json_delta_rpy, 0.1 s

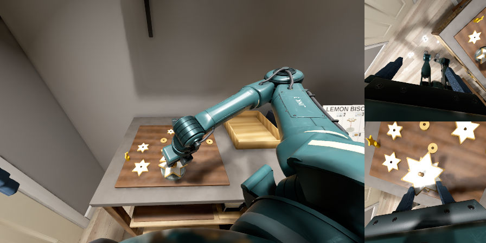R 356 -182 119, 34 0 -94, -1 -100 0, 55. L 356 217 290, 0 0 -100, 0 -100 0, 110. Base. Head -32 36. Camera 103 -47 512, 68 -43 -59, -54 -84 0

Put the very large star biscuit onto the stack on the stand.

{"right": {"position": {"x": 0.0, "y": 1.2, "z": -12.4}, "grip": 0.47}}
